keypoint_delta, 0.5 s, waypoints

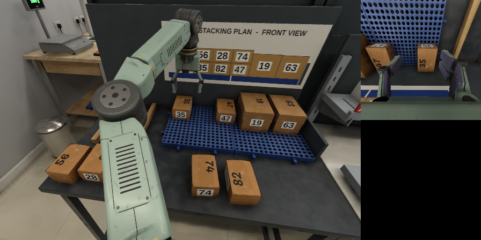R 28 329 634, 1 100 10, -99 0 14, 88. Base. Head -1 38. Camera 1353, 0 61 79, 100 0 0

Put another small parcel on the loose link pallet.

R592553355504500456489502450 B500500500 E499500
